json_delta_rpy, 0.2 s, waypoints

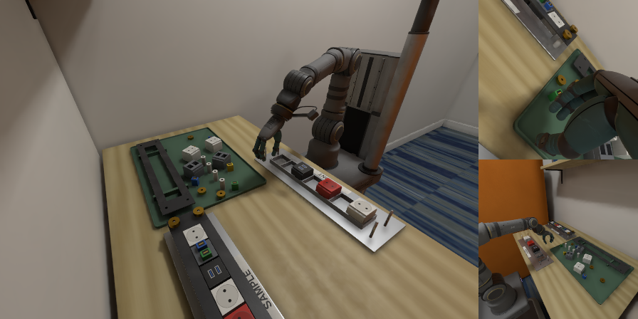R 446 107 97, -1 0 -100, 100 5 -1, 27, tips 13 19 104, 17 59 105, 4 59 105. Base. Camera 790 554 453, -40 -73 -55, -87 50 -3

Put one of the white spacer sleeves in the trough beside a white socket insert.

{"arm": {"position": {"x": 65.3, "y": -38.5, "z": -1.1}, "rotation": {"roll": 0.0, "pitch": -0.7, "yaw": 1.5}, "grip": 0.35, "thumb": {"thumb_x": -0.1, "thumb_y": 0.3, "thumb_z": 0.3}, "index": {"index_x": 0.0, "index_y": 0.1, "index_z": 0.0}, "middle": {"middle_x": 0.0, "middle_y": 0.2, "middle_z": 0.1}}}
